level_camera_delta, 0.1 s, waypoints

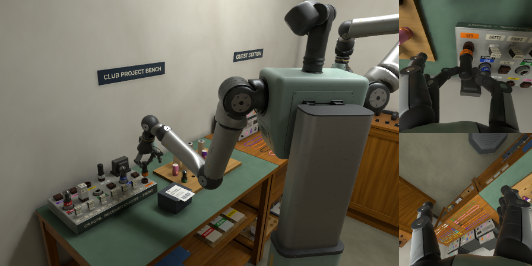R 654 344 1365, 0 100 0, -99 0 -14, 126, tips 0 -75 145, 23 74 147, 0 74 147, -23 74 147. L -236 688 1246, -17 96 21, -67 4 -74, 18, tips 0 19 143, 23 -78 145, 0 -17 145, -23 -81 144. Base. Camera 845, 1 38 92, 100 -4 0

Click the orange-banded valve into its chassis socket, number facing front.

R499500500 L499506497497502501486t500465479i500500500m500549462r500500500 B500500500
